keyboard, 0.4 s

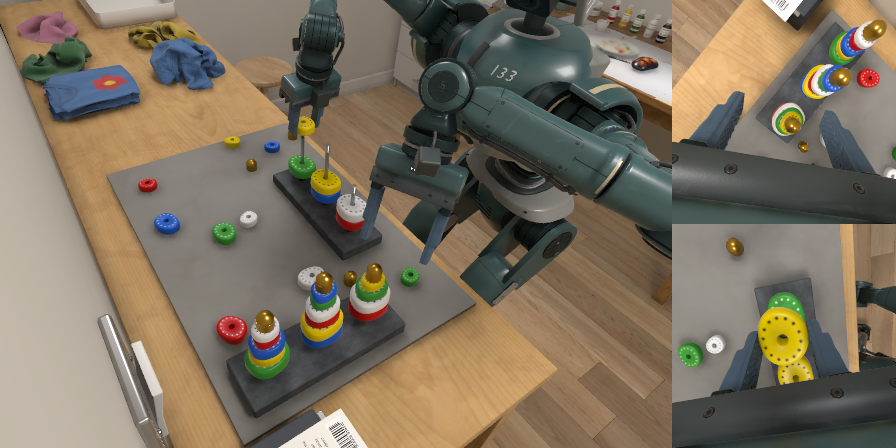R -34 520 842, -12 98 17, 80 0 59, 44. L 109 444 437, -20 91 -36, -88 -1 47, 77. Base. Camera 700, 4 69 72, 100 -6 0

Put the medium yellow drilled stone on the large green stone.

R> d1 f37 x10
